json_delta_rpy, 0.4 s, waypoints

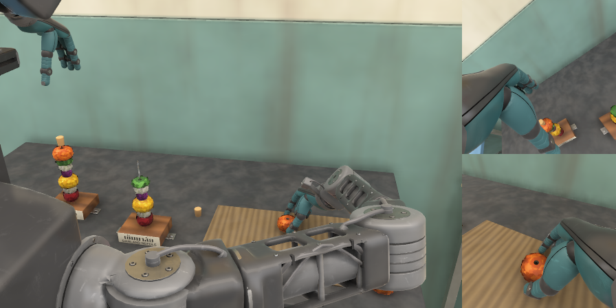R 647 -351 23, -8 49 -87, 98 18 1, 39, tips 15 10 125, 15 84 126, 6 43 74, -10 40 66. L 545 148 414, 0 0 -100, -100 0 0, 96, tips 15 12 123, 21 -106 124, 4 -106 125, -13 -107 122. Base. Camera -303 -411 681, 88 19 -44, 21 -98 -1

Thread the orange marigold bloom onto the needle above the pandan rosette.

{"right": {"position": {"x": -0.6, "y": 0.8, "z": -2.0}, "grip": 0.13, "thumb": {"thumb_x": 0.1, "thumb_y": 10.6, "thumb_z": -0.4}, "index": {"index_x": 0.5, "index_y": -13.7, "index_z": -1.0}, "middle": {"middle_x": 0.0, "middle_y": 0.0, "middle_z": 0.1}, "ring": {"ring_x": 0.0, "ring_y": 0.5, "ring_z": -0.3}}, "left": {"position": {"x": -0.1, "y": 0.0, "z": -0.2}}, "base": {"forward": -0.1, "left": 0.0, "turn_left": 0.0}}
